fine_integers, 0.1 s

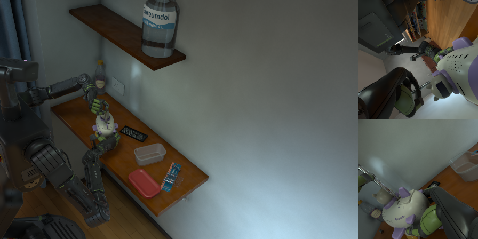R 463 20 81, 44 88 -20, 89 -45 -1, 73, tips 16 3 125, 22 92 126, 5 90 125, -12 85 121, -28 104 102. L 470 19 225, 44 -88 -19, 90 44 7, 0, tips 18 -39 105, 19 -55 107, 6 -45 62, -10 -44 55, -22 -42 50. Base. Camera -292 -1062 1271, 61 49 -62, 71 -70 14
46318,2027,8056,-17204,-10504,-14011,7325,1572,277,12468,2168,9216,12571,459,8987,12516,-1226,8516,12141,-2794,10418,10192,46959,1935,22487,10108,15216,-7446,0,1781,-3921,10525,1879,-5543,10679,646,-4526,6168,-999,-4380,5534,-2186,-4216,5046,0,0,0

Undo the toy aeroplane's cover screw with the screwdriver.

46309,2038,8097,-17202,-10528,-14033,5844,2039,5687,11084,2018,5467,12155,532,7011,12136,-1230,8496,12140,-2808,10479,10131,46938,1921,22471,10140,15220,-7447,47,2081,-5021,10125,2379,-3643,9079,645,-4626,5985,-1086,-4481,5344,-2178,-4299,4860,4,4,-1
